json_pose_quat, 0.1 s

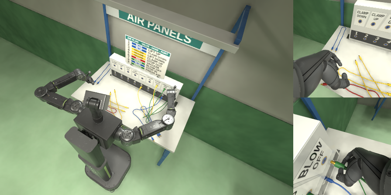R 697 -292 1003, 49 52 -70, 2 -81 -59, 2, tips 15 29 90, 15 49 91, 5 38 53, -9 35 47, -18 35 43. L 394 368 1056, 10 -61 -79, -64 -64 42, 13, tips 14 -21 90, 14 -57 91, 5 -37 62, -8 -33 55, -18 -32 50. Base. Camera -252 -420 2212, 55 21 -81, 49 -87 10
{"right": {"position": [0.697, -0.292, 1.003], "rotation": [0.301, -0.919, 0.069, -0.243], "gripper": 0.002, "thumb": [0.015, 0.029, 0.090], "index": [0.015, 0.049, 0.091], "middle": [0.005, 0.038, 0.053], "ring": [-0.009, 0.035, 0.047], "little": [-0.018, 0.035, 0.043]}, "left": {"position": [0.394, 0.368, 1.056], "rotation": [0.289, 0.893, -0.309, 0.155], "gripper": 0.013, "thumb": [0.014, -0.021, 0.090], "index": [0.014, -0.057, 0.091], "middle": [0.005, -0.037, 0.062], "ring": [-0.008, -0.033, 0.055], "little": [-0.018, -0.032, 0.050]}, "base": [0.000, 0.000, 0.000]}

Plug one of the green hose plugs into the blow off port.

{"right": {"rotation": [0.301, -0.920, 0.069, -0.243], "gripper": 0.000, "thumb": [0.018, 0.049, 0.077], "index": [0.020, 0.028, 0.076], "ring": [-0.009, 0.036, 0.047]}, "left": {"index": [0.014, -0.058, 0.091], "middle": [0.005, -0.036, 0.062]}}
